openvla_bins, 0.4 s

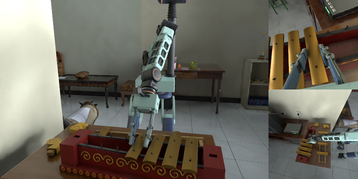R 18 188 755, -20 87 -44, -95 -6 30, 40. Base. Camera 1202, -1 -97 -23

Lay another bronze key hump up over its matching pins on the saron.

128 129 128 128 128 128 102 128 128 128
